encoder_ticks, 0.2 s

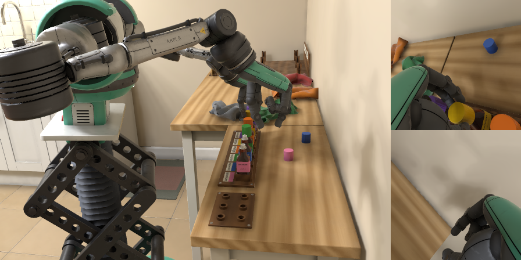R joints 105 100 -93 136 70 -65 40, 404 -330 253, 0 1 -100, 100 0 0, 11, tips 15 29 124, 15 65 126, 6 44 74, -10 40 66, -21 39 60. L joints 64 46 -76 119 30 -94 93, 473 142 115, 0 -1 -100, -91 -42 0, 24, tips 14 -24 125, 24 -64 126, 6 -63 126, -9 -40 66, -21 -39 59. Torso joints 264. Camera 199 -1050 524, 7 93 -35, 99 -10 -7
3238,3188,991,3597,2846,1304,2508,11,15,29,124,15,65,126,6,44,74,-10,40,66,-21,39,60,2779,2574,1180,3404,2384,977,3107,24,14,-24,125,24,-64,126,6,-63,126,-9,-40,66,-21,-39,59,264

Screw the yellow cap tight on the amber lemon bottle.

3238,3189,991,3597,2847,1305,2508,10,15,29,124,15,65,125,6,44,74,-10,40,66,-21,39,60,2780,2570,1177,3402,2385,971,3102,9,15,-30,124,24,-63,125,6,-62,124,-9,-40,65,-21,-39,59,264
